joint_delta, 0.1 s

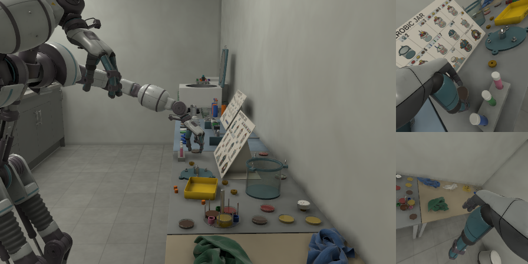R joints 126 69 -75 134 77 -109 87, 527 -305 1298, -1 0 -100, 87 -50 -1, 119, tips 21 -14 152, 30 130 154, 6 130 155. L joints 37 80 -37 86 98 -36 -28, 629 640 847, 1 0 -100, -94 33 -1, 30, tips 21 -23 153, 22 -91 155, 9 -55 80. Torso joints 506. Base. Camera 977 -1233 1417, -17 96 -24, 98 18 1

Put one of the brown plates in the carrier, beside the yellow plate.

Rt500500500i500500500m500500500 L528489506538472458511485t500489499i501511499m500500500
